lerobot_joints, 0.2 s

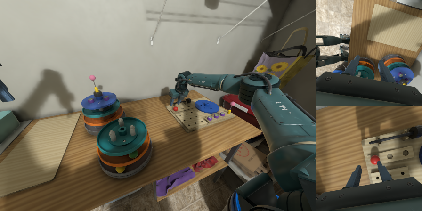R joints 101 44 -112 63 -82 63 18, 642 -364 90, 33 1 -94, 1 -100 -1, 46. L joints 133 43 -109 84 -60 105 130, 461 252 331, 0 -1 -100, 100 0 0, 54. Torso joints 274. Base. Camera 112 -33 463, 78 -31 -54, -37 -93 0
{"right_j1.pos": 101.1, "right_j2.pos": 44.2, "right_j3.pos": -111.7, "right_j4.pos": 63.2, "right_j5.pos": -81.9, "right_j6.pos": 62.5, "right_j7.pos": 17.9, "right_grip.pos": 42, "left_j1.pos": 133.4, "left_j2.pos": 42.5, "left_j3.pos": -108.5, "left_j4.pos": 83.6, "left_j5.pos": -59.9, "left_j6.pos": 105.0, "left_j7.pos": 129.8, "left_grip.pos": 49, "t1.pos": 273.7, "forward.pos": 0.0, "left.pos": 0.0, "turn_left.pos": 0.0}

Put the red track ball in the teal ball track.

{"right_j1.pos": 97.8, "right_j2.pos": 43.1, "right_j3.pos": -110.7, "right_j4.pos": 56.9, "right_j5.pos": -80.6, "right_j6.pos": 60.5, "right_j7.pos": 12.8, "right_grip.pos": 42, "left_j1.pos": 133.4, "left_j2.pos": 42.5, "left_j3.pos": -108.5, "left_j4.pos": 83.6, "left_j5.pos": -59.9, "left_j6.pos": 105.0, "left_j7.pos": 129.8, "left_grip.pos": 49, "t1.pos": 273.7, "forward.pos": 0.0, "left.pos": 0.0, "turn_left.pos": 0.0}
